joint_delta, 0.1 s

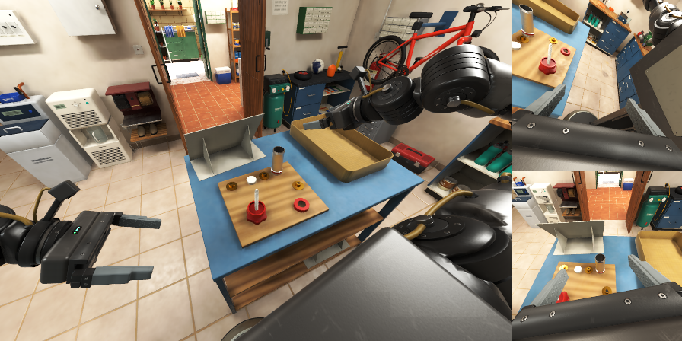R joints 38 101 -14 137 -58 -16 -57, 469 -476 1246, 84 1 -54, 11 -98 15, 110. L joints 79 47 -67 133 -45 24 -78, 351 59 1176, -28 -83 -48, -94 14 30, 110. Torso joints 806. Base. Camera 126 -42 1506, 63 -36 -69, -50 -87 0

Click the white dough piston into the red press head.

R526516469508516503501500 L501502503512502493509500 B520500500
